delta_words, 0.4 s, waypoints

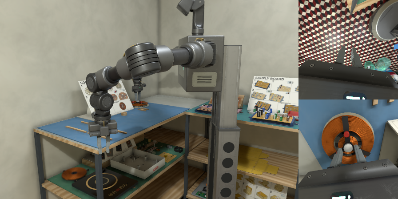R -104 411 2031, 0 100 0, -51 0 -86, 37. L -190 399 916, 0 100 0, 94 0 34, 20. Base. Camera 1312, 0 20 98, 100 1 0

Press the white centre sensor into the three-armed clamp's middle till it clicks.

R up 5 tipaway 0 L right 0 B500500500
